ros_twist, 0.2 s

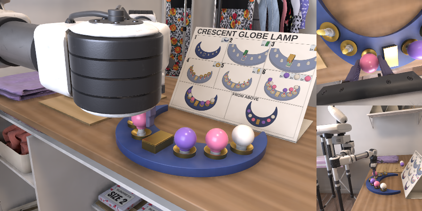R 531 -126 70, -1 0 -100, 2 -100 0, 48. Base. Camera 72 -578 337, 71 61 -34, 66 -75 1

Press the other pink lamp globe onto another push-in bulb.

twist: {linear: {x: 0.000, y: 0.000, z: -0.006}, angular: {x: 0.00, y: 0.00, z: 0.00}}
gripper: {position: 0.038}
cmd_vel: {linear: {x: 0.000, y: 0.000}, angular: {z: 0.00}}
